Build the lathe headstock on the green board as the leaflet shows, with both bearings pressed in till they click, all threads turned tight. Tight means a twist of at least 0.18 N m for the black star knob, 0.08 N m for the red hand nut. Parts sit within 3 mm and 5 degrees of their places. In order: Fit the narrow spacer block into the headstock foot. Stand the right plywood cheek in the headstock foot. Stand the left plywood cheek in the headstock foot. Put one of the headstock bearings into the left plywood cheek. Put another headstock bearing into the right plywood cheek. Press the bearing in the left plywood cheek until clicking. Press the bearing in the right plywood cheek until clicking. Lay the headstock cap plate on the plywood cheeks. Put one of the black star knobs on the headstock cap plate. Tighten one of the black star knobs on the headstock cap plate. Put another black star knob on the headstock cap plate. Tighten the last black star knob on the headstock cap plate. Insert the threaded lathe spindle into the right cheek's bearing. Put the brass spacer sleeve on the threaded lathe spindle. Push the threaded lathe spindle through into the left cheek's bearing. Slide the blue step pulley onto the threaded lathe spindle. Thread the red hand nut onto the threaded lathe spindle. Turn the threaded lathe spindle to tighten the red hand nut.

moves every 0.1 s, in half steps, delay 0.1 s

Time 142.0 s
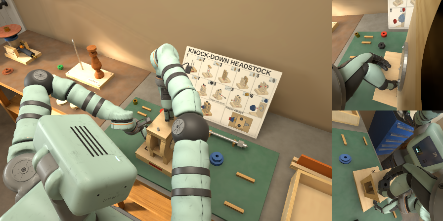C547 R502670400504597522484522404027t515520604i520559606m506560606e515626343 L482713400548582469509460409039t512486604i520435605m505434605e397635403

R493498501499612502500t496515496
R493498501502612501500
R495498502502612501500 Lm499489501
R496498504501612503500
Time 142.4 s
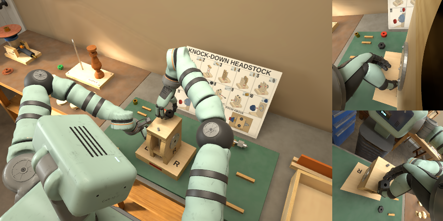C547 R501670400520597511417523448027t515519605i520557605m506559605e532630341 L482713400548582469509460409039t513486604i520435605m505434605e397635403

R497498505501614503500
R497498505502614501500 Lt503503501m500490502
R499498506502612501500
R502496505502612501500i499495498m499493498 Lm500491502
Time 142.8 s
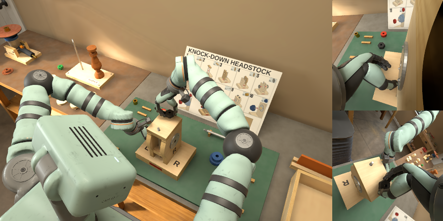C547 R501670400522597494405523519027t513519605i520557605m506559605e547633335 L482713400548582469509460409039t513486604i520435605m505433605e397635403

R503496504502610501500 Lt503504501
R504498502502578501500 Lm499491502
R502496501502532501500
Rt501517496 Lt503504500
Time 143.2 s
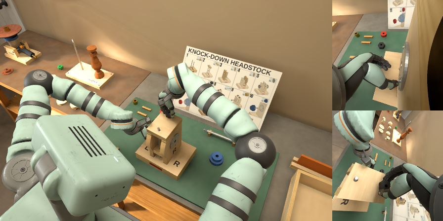C547 R501670400511597480452523585027t511519604i520556605m505559605e552630331 L482713400548582468509460409039t513486605i520435605m506434605e397635403

hold
Rt502516496i500495499m500493498 Lm499491502
R503498499500498500500t501507499i500498500m500497499
R503498499500494500500t500499500i500501500m500501500 Lt502504500m499491503
R503496499499486502500
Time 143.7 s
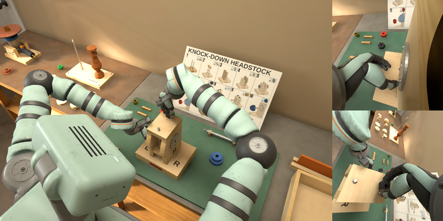C547 R501670400511598481453522586027t512518605i520557605m506560605e552630331 L482713400548582469509460409039t513486604i520435605m506434605e397635403

R501498498499482502500t499498500i500502500m500502500 Lt502504500
R501498498500468500500t499498500i500502500m500502500 Lt502504500
R501498498500450500500t499497500i500504500m500504500
R500498496500426500500t500495500i500507501m500506500
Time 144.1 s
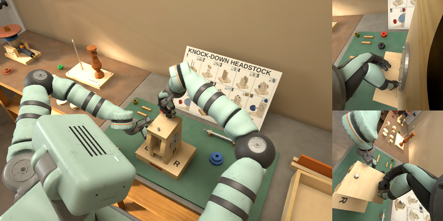C547 R501670400514597483437522574033t512515605i520559605m506562606e552631332 L482713401548582469509460409039t513487604i520435605m505435605e398635403

R499498493500400500500
R501498494500386500500t501498500m500503500 Lm499490502
R501498494502382501500i500502500
R501496494502382501500
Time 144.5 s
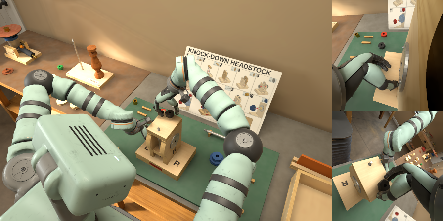C547 R501670400522597497403522510042t512511605i520565606m506567606e546632336 L482713401548582469509460409040t513487604i520435605m505435605e398635403

R501498494500382500500 Lt502503501
R503498495500382500500
R504498493502382501500 Lt502502501
R504496493503386499500
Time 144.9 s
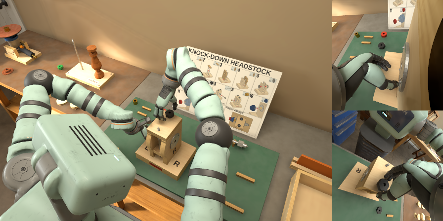C547 R501670400515598515432521430043t512511605i520566606m506567606e529629342 L482713401548582469509460409039t513487605i520435605m505435605e398635403

R505496494501388498500
R507498495501390498500 Lt502503500
R506500496501390498500
R508500497501392498500
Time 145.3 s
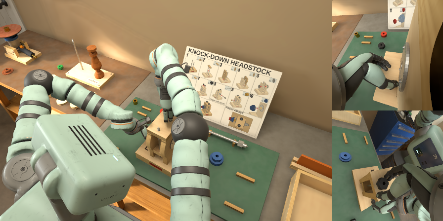C547 R501670400497598522508522403043t512511605i520566606m506567606e515626343 L482713401548582469509460409039t513487605i520435605m505435605e398635403

R508498497501394498500
R506498496500394500500 Lt502503500
R504498497502394501500
R504498500502392501500
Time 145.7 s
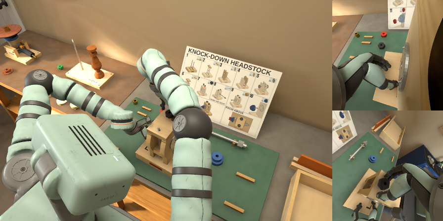C547 R501670400483598513577522440043t512511605i520566606m506567606e516618340 L482713401548582469509460409039t513487605i520435605m505435605e398635403

R504496502500394500500e546482480
R502496501500396500500 Lm499490501
R502498501501396503500
R500498500501394503500
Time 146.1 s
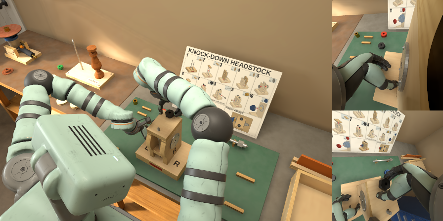C547 R501670400478598496596522515043t512511605i520566606m506567606e526613336 L482713401548582469509460409039t513487605i520435605m505434605e398635403

R500498500502394501500 Lt501503500
R500498500500394500500
R500496500499396502500
R500496500501428503500
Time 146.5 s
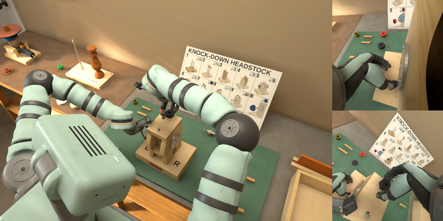C547 R501670400488597481554522581043t512511605i520566606m506567606e538613331 L482713400548582469509460409039t512486604i520435605m505434605e398635403

R503498499502472501500 Lm500491502
hold
hold
Lt502503500m500491503
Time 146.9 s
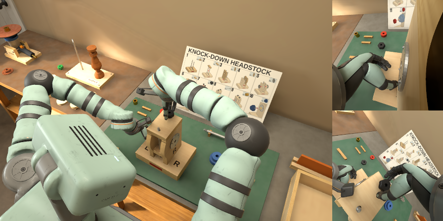C547 R501670400492598480535522591043t512511605i520566606m506567606e543614329 L482713400548582469509460409039t512487604i520435605m505434605e397635403

Rt500502500i500499500m500498500
Rt500506500i500495500m500495500
Ri500494500m500495500
Rt500505500i500494500m500494500
Rt500505500i500494500m500494500 Lm499490502
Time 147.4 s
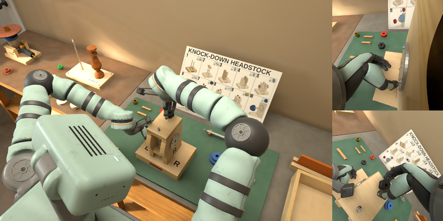C547 R501670400492598480535522591035t512515605i520562606m506563606e543614329 L482713401548582469509460409040t513487604i520435605m506435605e398635403

Rt500505500i500494500m500499500
Rt500505500i500499500
Rt501505499i499497499m500496499
Rt501510497i499494498m500492497
Rt501511497i499492498
hold
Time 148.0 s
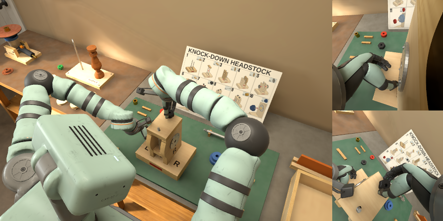C547 R501670400492598480535522591028t513520605i520559606m506561605e543614329 L482713401548582469509460409040t513487604i520435605m505435605e398635403

R502498496499504502500 Lt502502501
R502496496499512502500
R502496496500528500500t501512497m499493498 Lt502501501
R503498495500546500500t501514497i499493498m499492498
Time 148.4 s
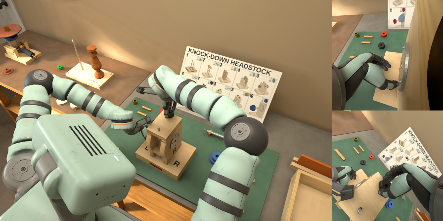C547 R501670400490597480541522588027t512520604i520558605m506560605e543614329 L482713401548582469509460409039t512487605i520435605m505435605e398635403

R503498495500570500500t502515496i499492498m499491498
R504498493498594499500 Lt502502500
R502498492498608499500i498491498m500490497
R502498492498612499500t501514496
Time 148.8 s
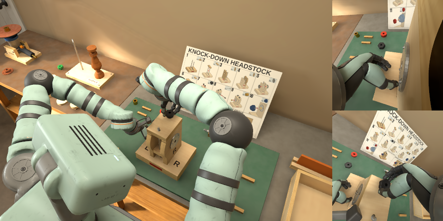C547 R501670401480597488584523550026t513521604i521558605m505561605e535612332 L482713401548582469509460409039t512487605i520435605m505435605e397635403

R500498491500612500500
R498498490500614500500
R496498489498614499500
R496498491498612499500 Lm499489502
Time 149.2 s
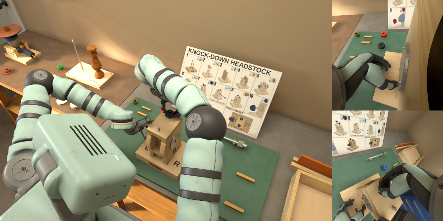C547 R502670400478597505595523479026t514521604i521559605m505560605e522613337 L482713401548582469509460409039t512487605i520435605m505435605e398635403

R494498490500612500500t498514496
R493498492500612500500
R492498494499612502500
R489498495499612502500
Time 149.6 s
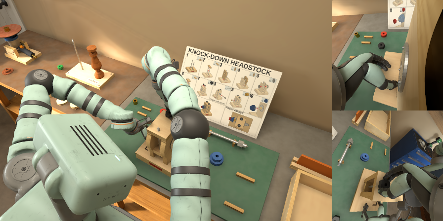C547 R502670400492598520537522410027t514521604i521559606m506560605e514621341 L482713401548582469509460409039t512487605i520435605m505435605e397635403

R489498495499612502500e524538510
R491498496500612500500 Lm500489503
R492498498500612500500
R492498498502612501500t497515496m500492498
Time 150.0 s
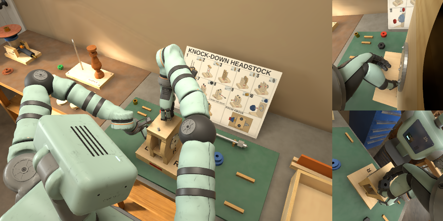C547 R502671400511598519457522413027t515520604i521558606m506559605e519628344 L482713400548582469509460409039t512486605i520435605m505434605e397635403

R493498501501612503500 Lm500490502
R494498504501612503500
R496498504502612501500 Lm500490502
R496498504502612501500 Lt502503500
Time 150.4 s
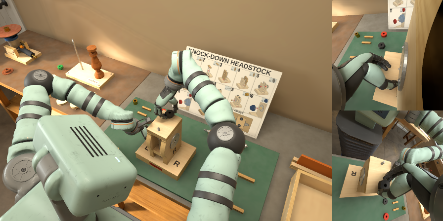C547 R501671400521597507409523465027t514518604i520557605m506558605e536631340 L482713400548582469509460409039t512486605i520435605m505434605e397635403

R498496504501612503500t498517496i499493498m499494498
R500496504501614503500
R502496505502612501500 Lt502503500
R503496504502610501500t501518495i499495498 Lm500491502
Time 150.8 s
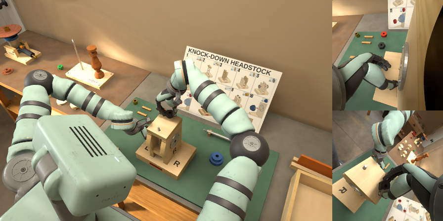C547 R501671400518597487420523555027t510518604i521556605m506559605e549633334 L482713400548582469509460409039t513486604i520435605m505434605e397635403

R504496502502578501500
R502498501500532500500 Lt502503500
Rt503517496
hold
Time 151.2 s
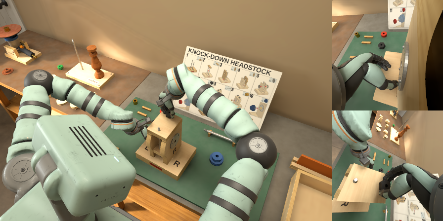C547 R501671400511598481452522585027t510519604i521556605m505559605e552630331 L482713400548582469509460409039t513487604i520435605m506434605e398635403

Rt503515496
R503496499499498502500t501507499i499498500m500497500
R501496498499494502500t499500500i500501500m500501500
R501498498500488500500t499499500m500501500 Lt501503500m499491502
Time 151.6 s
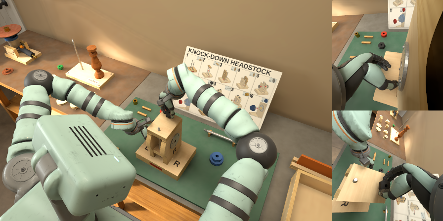C547 R501671400510598481451522585028t511518604i520557605m505559605e552630331 L482713400548582469509460409039t513487604i520435605m506434605e398635403

R501498498500482500500t499499500i500501500m500502500
R501498498500470500500t499498500i500502500m500502500
R501498498500454500500t499497500i500504500m500504500
R500498496500430500500t500495500i500507500m500506500
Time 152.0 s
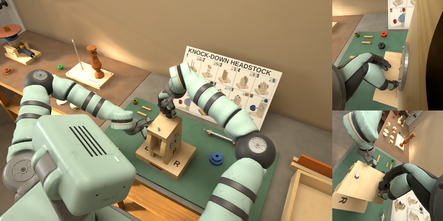C547 R501671400514598483436522574033t511515605i521559605m505562605e552631332 L482713400548582469509460409040t513487604i520435605m505434605e398635403

R498498495500406500500t502496500i500507500
R500498496500394500500t502498500 Lt502502501
R501498494500390500500
R501496494502388501500
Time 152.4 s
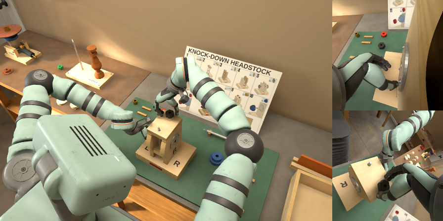C547 R501671400522598496403522514042t512511605i521566605m506567605e547632336 L482713401548582469509460409040t513487604i520435605m505435605e398635403

R501496494502388501500
R503498495500390500500 Lt502502500m499490502
R504498496501390498500
R504498493503390499500
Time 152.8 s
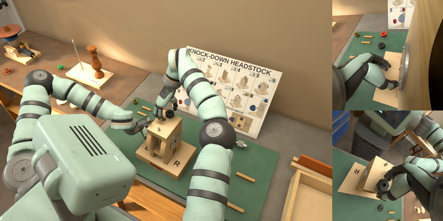C547 R501671400517598512419521445043t512512605i521566605m506567605e531630341 L482713401548582469509460409039t513487605i520435605m505435605e397635403

R504498493501392498500
R507498495501392498500
R506498496501392498500
R506498496501392498500
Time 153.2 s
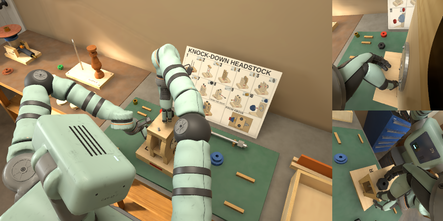C547 R501670400500598522496522402043t512512605i521566605m506567605e516626343 L482713400548582469509460409039t513487604i520435605m505435605e398635403

R506498496501392498500
R506498496500394500500
R505498498500394500500
R504498500502394501500
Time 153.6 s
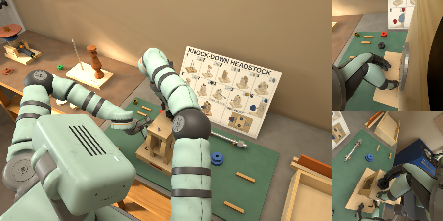C547 R501671400484598515569522431043t512512605i521566605m506567605e515619341 L482713400548582469509460409039t513487604i520435605m505435605e398635403

R504498500502394501500 Lt501502500
R504498500502394501500e552484481
R502498501500394500500
R501496503500394500500
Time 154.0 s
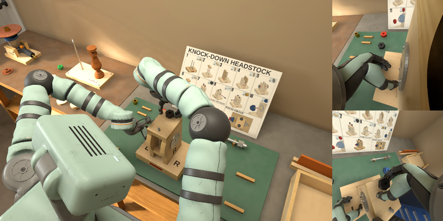C547 R501671400478598499597522505043t512512605i521566605m506567605e524613336 L482713400548582469509460409039t513487604i520435605m505434605e398635403

R499496502501396503500
R500498500501396503500
R500498500499396502500
R500498500500428500500 Lt501501501
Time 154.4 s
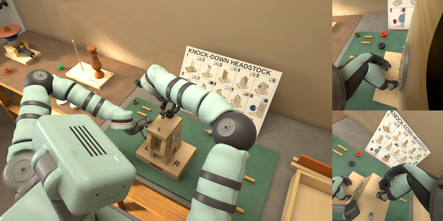C547 R501671400484598485571522567043t512512605i521566605m506567605e537612331 L482713400548582469509460409039t513487604i520435605m505434605e398635403

R501498498502472501500
Lt502501501
hold
Lt502502500
hold
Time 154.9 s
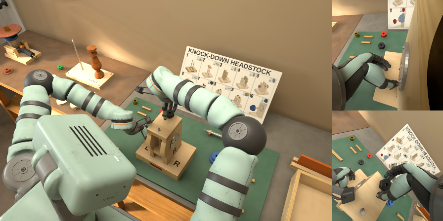C547 R501671400490598481545522587043t512512605i521566605m506567605e542614330 L482713400548582469509460409039t512486605i520435605m505434605e397635403

Rt501505500i499496501m500496500
Rt501506500i499495501m500495500
Rt501506500i500495500m500495500
Rt500505500i500494500m500495500
Rt500504500i500494500m500499500
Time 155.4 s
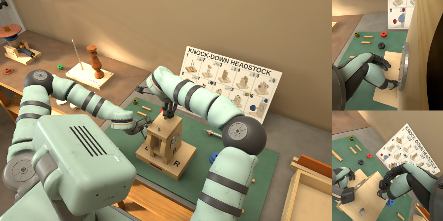C547 R501671400489598481545522586034t513516605i520562606m505563606e542614330 L482713400548582469509460409039t512486605i520435605m505434605e398635403

Rt500504500i500499500
Rt500504500
Rt500504499i499495499m500496499 Lt501502500
Rt500509498i499490498m500492498
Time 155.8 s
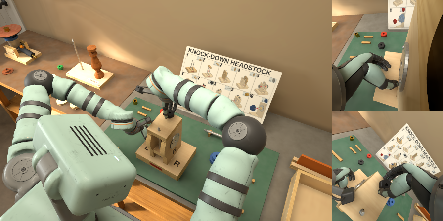C547 R501671400489598481545522586029t513520605i520561606m506563606e542614330 L482713400548582469509460409039t512486605i520435605m505434605e398635403

Rt501514496i499487497m500490497
R502498496500502500500t501515496 Lt501502499m500490502
R502496496500508500500i499490498
R502496496500520500500
R503496495500536500500 Lt501502500
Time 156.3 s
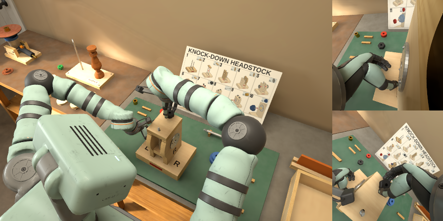C547 R501671400489598481548522585026t513521604i521558605m506561605e541614330 L482713401548582469509460409040t513487604i520435605m505435605e398635403

R503498495499556502500
R503498495497582501500
R504498493498600499500 Lt501501501
R502496492498606499500
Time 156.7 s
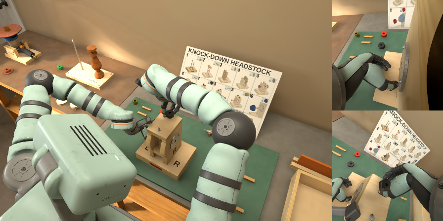C547 R501671401481597487579523558026t513521604i521559606m506561605e535612332 L482713401548582469509460409040t513488604i520435605m506435605e398635403

R501498489500608500500 Lm499489502
R499498488500610500500
R498498490498608499500 Lt502501500
R496498491498608499500
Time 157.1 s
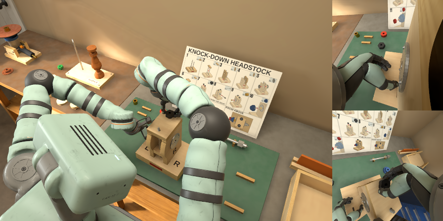C547 R502671400478597504596523482027t514521604i521559606m506561605e523613336 L482713401548582469509460409039t512487605i520435605m505435605e398635403

R496498491500610500500
R494498490499610502500 Lt502501500
R493498492499608502500
R492498494500608500500
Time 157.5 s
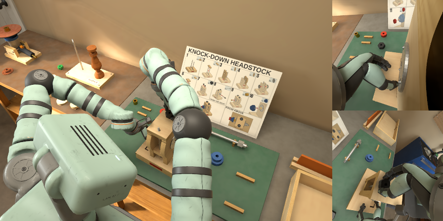C547 R502671400489598519551522417027t514521605i522559606m506561605e514620341 L482713400548582469509460409039t512487604i520435605m505435605e398635403

R492498494500608500500
R491498496499608502500e534532508 Lm500489502
R493498496499608502500
R493498496499610502500 Lt502501501
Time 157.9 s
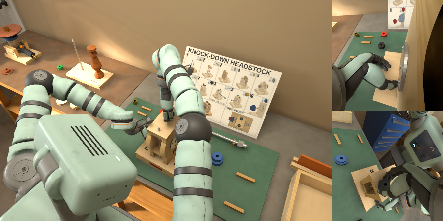C547 R502671400504597522484522404027t515521605i522559606m506560605e517627343 L482713400548582469509460409039t512487604i520435605m505434605e397635403

R492498498499610502500
R493498501501608503500i497491497m499495498 Lt503501501
R495498502502608501500
R496496503502610501500
